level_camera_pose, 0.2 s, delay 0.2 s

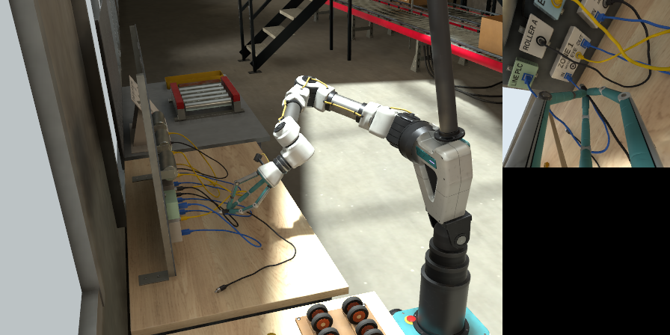R -123 860 1515, -80 58 -18, 56 82 13, 3, tips 0 -6 198, 8 3 200, -8 3 200. Base. Camera 986, -3 43 90, 100 7 0
R469715629420558482556582513003t500500500i500500500m500500500 B500500500

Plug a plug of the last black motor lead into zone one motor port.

R454720628419556482555583512000t500502499i493498498m506498498
